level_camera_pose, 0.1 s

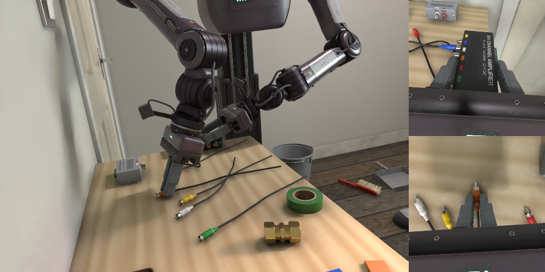R -108 302 585, -39 90 -17, -40 0 92, 9. L -27 281 841, -91 36 -22, -23 1 97, 60. Camera 317, -4 32 95, 99 11 0
R473575396461590483460500592009 L493570460409536478477501597060

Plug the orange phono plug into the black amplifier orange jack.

R473571397461591484461499592000 L494575460411540477475500597049
